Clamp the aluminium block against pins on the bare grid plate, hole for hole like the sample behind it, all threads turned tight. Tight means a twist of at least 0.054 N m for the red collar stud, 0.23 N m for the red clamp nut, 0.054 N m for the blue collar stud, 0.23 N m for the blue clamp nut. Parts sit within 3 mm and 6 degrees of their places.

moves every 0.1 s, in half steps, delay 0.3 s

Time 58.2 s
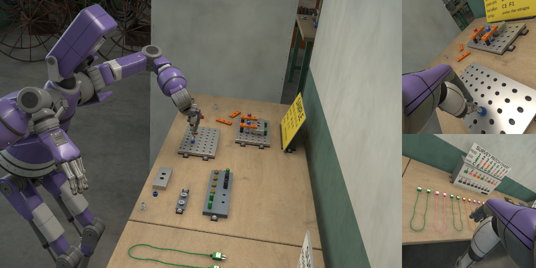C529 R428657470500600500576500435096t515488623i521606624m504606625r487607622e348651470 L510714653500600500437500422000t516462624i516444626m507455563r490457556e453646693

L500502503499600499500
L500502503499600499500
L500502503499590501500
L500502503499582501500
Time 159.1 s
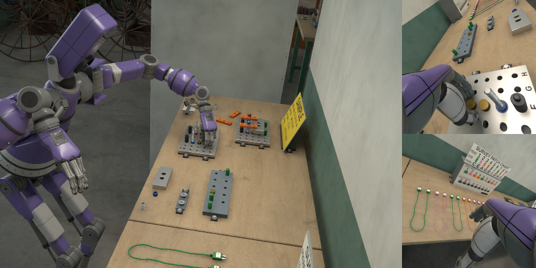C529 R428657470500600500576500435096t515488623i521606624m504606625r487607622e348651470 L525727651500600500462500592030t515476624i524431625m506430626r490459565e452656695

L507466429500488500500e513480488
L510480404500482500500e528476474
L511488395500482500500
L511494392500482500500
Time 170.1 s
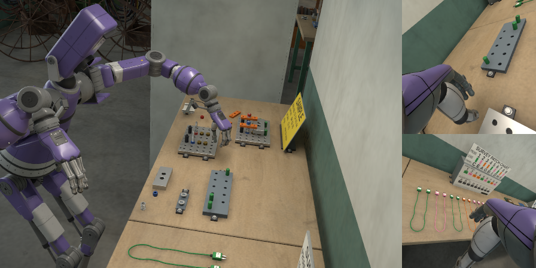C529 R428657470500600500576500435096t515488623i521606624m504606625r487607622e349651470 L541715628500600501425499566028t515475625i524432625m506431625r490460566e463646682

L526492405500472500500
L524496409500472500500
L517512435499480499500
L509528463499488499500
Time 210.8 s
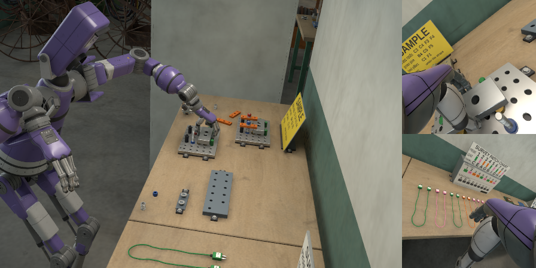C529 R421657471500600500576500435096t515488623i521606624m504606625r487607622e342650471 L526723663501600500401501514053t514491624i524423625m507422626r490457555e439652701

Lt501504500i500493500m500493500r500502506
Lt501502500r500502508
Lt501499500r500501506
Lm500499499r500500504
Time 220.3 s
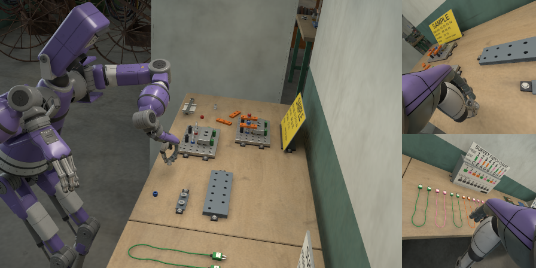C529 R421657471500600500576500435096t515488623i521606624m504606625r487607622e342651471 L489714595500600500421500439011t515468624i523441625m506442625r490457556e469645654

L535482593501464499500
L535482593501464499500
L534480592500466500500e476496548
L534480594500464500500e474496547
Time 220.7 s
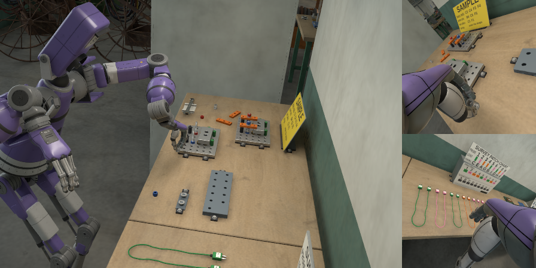C529 R421657471500600500576500435096t515488623i521606624m504606625r487607622e342651471 L496710616500600499440499420011t515468624i524441625m506442625r490457556e465644668

L532482593501464501500e478496537
L534482592503464500500
L532486587501466499500
L522504565501476499500
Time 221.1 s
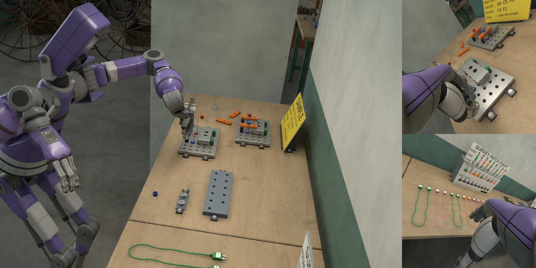C529 R421657471500600500576500435096t515488623i521606624m504606625r487607622e342651471 L503706634500600499461499408011t515468624i524441625m506442625r490457556e461644677

L512522535500486500500
L506522514
hold
L500500500501500499500
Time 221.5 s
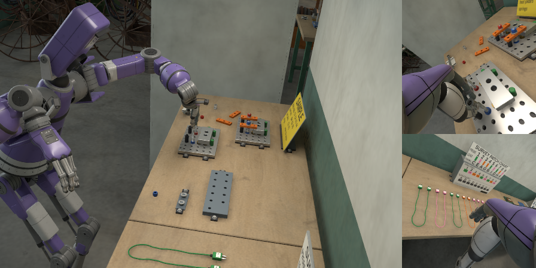C529 R421657471500600500576500435096t515488623i521606624m504606625r487607622e342651471 L510705653500600500485499401011t515468624i524441625m506442625r490457556e457645683

hold
hold
L500508500
L499516499
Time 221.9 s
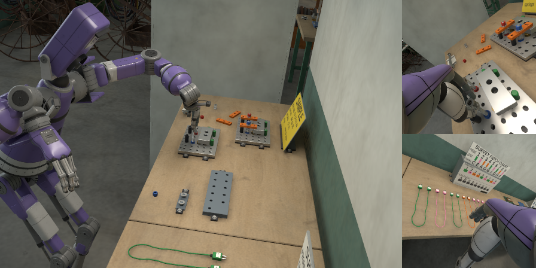C529 R421657471500600500576500435096t515488623i521606624m504606625r487607622e342651471 L510707654500600500487500401011t515468624i524441625m506442625r490457556e457646683

L499528499
L500540500
L501548501e505512494
L500552500e505514494
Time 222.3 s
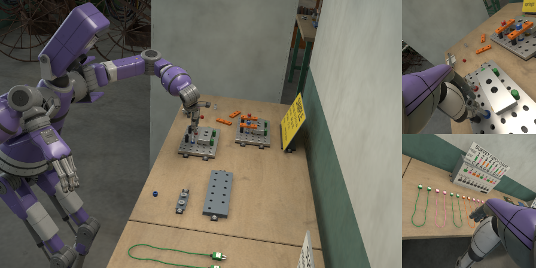C529 R421657471500600500576500435096t515488623i521606624m504606625r487607622e342651471 L510708654500600500487500401011t515468624i524441625m506442625r490457556e457646683

L500542500e505514494
L499530501e503512497
L500514500e501506499
L500504500e500502500
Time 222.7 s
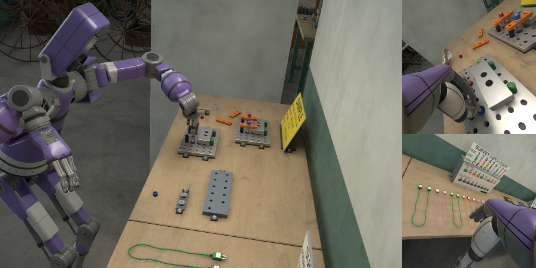C529 R421657471500600500576500435096t515488623i521606624m504606625r487607622e342651471 L510720654500600500487500401011t515468624i524441625m506442625r490457556e458650681

Le500498500
hold
Lt501490497i498506498m500504499
Lt501492498i499505499m500503499
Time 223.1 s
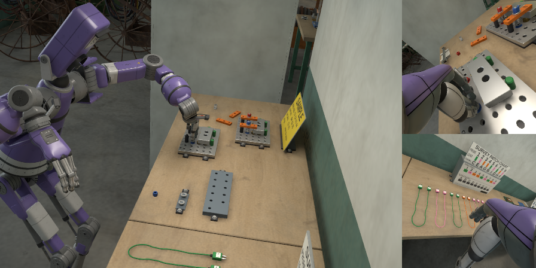C529 R421657471500600500576500435096t515488623i521606624m504606625r487607622e342651471 L510723654500600500487500401011t515468624i524441625m506442625r490457556e459651681

Lt500497499i500502499m500501499
Lt500501500i501500500m500500499
Lt500501500i500499500m500499500
Lt500501500i500498500m500498500
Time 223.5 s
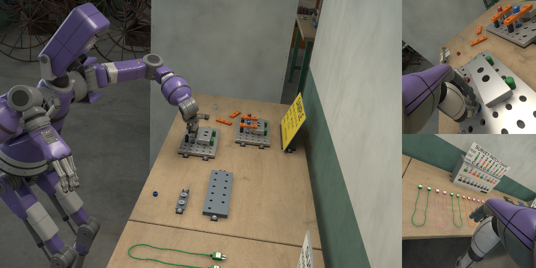C529 R421657471500600500576500435096t515488623i521606624m504606625r487607622e342651471 L510723654500600500487500401012t515468624i524441625m506442626r490457556e459651681

Lt500502500i500497500m500497500
Lt500505500i500494500m500494500r500500501
Lt500510500i500489500m500488500r500501505
Lt500508500i499490500m500489500
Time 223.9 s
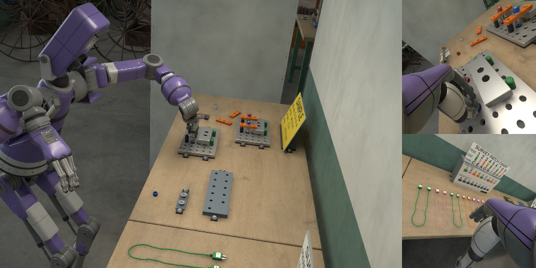C529 R421657471500600500576500435096t515488623i521606624m504606625r487607622e342651471 L510723654500600500487500401015t515470624i525439625m506440625r490457556e459651681

Lr500501505
Lr500501505
Li500499500r500501505
hold
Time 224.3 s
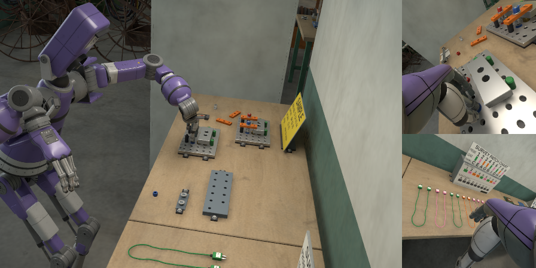C529 R421657471500600500576500435096t515488623i521606624m504606625r487607622e342651471 L510723654500600500487500401036t515479624i524429625m506428625r490458560e459651681

Lr500501502
L500498500
L500484500
L500466500
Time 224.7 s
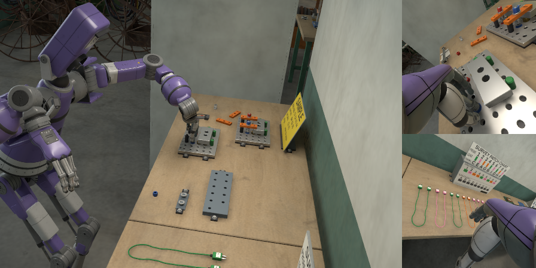C529 R421657471500600500576500435096t515488623i521606624m504606625r487607622e342651471 L510723654500600500487500401038t515480624i524427625m506427625r490459566e459651681

L500446500
L500434500
L500436500
L500454500
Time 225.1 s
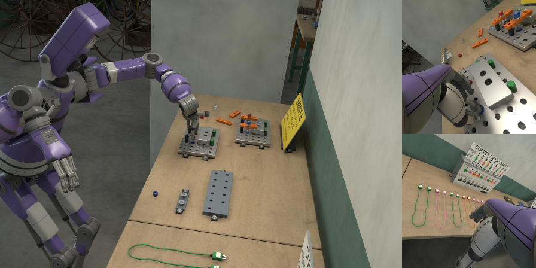C529 R421657471500600500576500435096t515488623i521606624m504606625r487607622e342651471 L510717654500600500487500401038t515480624i524427625m506427625r490460566e458650682

L500474500
hold
hold
hold
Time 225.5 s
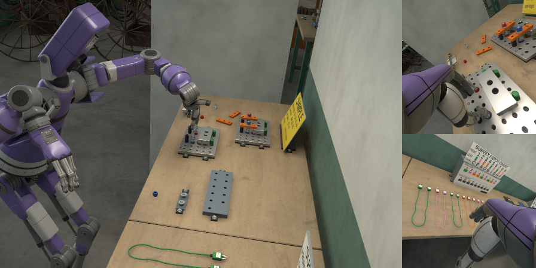C529 R421657471500600500576500435096t515488623i521606624m504606625r487607622e342651471 L510705654500600500487500401038t515480624i524427625m506427625r490460566e457645683

B500501500
B500504498
B500508496
B500513495
B501518493
B501522491
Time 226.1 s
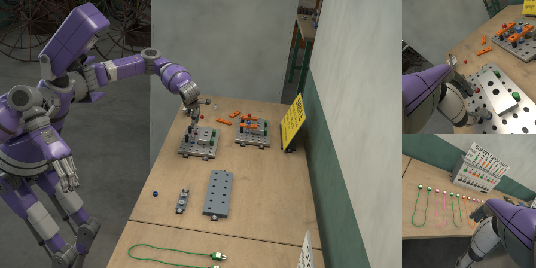C529 R421657472500600500576500435096t515488623i521606624m504606625r487607622e342651471 L510705654500600500487500401038t515480624i524427625m506427625r490460566e457645684

B501525489
B501528488
B501531487
B501533486
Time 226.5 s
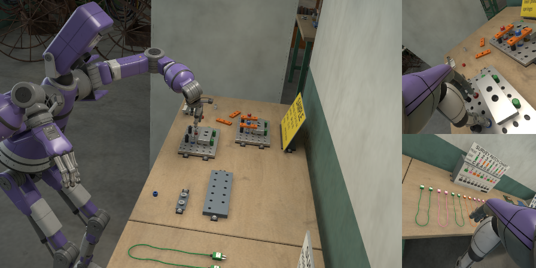C529 R421657477500600500575500434096t515488623i521606624m504606625r487607622e342651479 L514705658500600500485500401038t515480624i524427625m506427625r490460566e461645688

B501535485
B502536484
B502537484
B501537484
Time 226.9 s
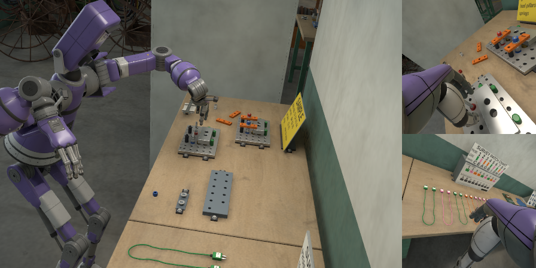C529 R421657490500600500572500430096t515488623i521606624m504606625r487607622e342651496 L522705665500600500480500402038t515480624i524427625m506427625r490460566e472645700

B501536485
B501535485
B501533486
B501531487
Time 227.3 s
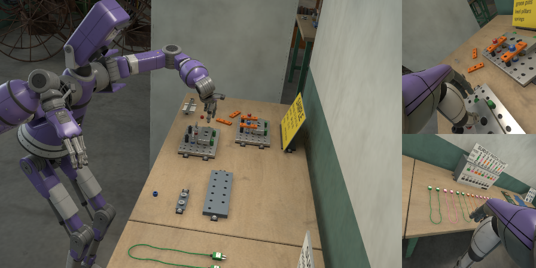C529 R422657500500600500569500427096t515488623i521606624m504606625r487607622e343651509 L530705672500600500476500403038t515480624i524427625m506427625r490460566e480645707

B501527488
B501524490
B501521491
B501517493
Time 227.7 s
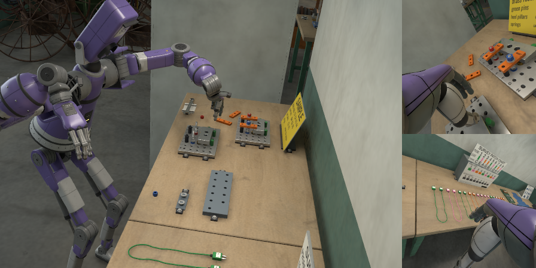C529 R422657512500600500565500424096t515488623i521606624m504606625r487607622e344651524 L538705679500600500472500404038t515480624i524427625m506427625r490460566e490645716

B500512495
B500507497
hold
hold
